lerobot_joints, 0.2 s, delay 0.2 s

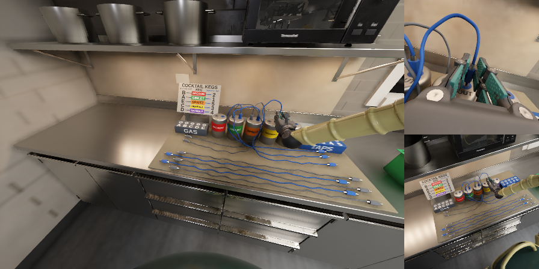R joints 134 37 16 112 -11 61 149, 907 -357 209, 100 -7 0, -7 -100 -2, 18. Torso joints 660. Base. Camera 136 11 603, 80 10 -60, 13 -99 0
{"j1.pos": 133.9, "j2.pos": 37.4, "j3.pos": 16.3, "j4.pos": 111.6, "j5.pos": -11.3, "j6.pos": 60.7, "j7.pos": 148.5, "grip.pos": 16, "t1.pos": 659.5, "forward.pos": 0.0, "left.pos": 0.0, "turn_left.pos": 0.0}

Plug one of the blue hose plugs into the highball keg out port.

{"j1.pos": 131.7, "j2.pos": 37.6, "j3.pos": 16.8, "j4.pos": 111.1, "j5.pos": -12.3, "j6.pos": 61.8, "j7.pos": 148.9, "grip.pos": 0, "t1.pos": 659.3, "forward.pos": -0.1, "left.pos": 0.0, "turn_left.pos": 0.0}
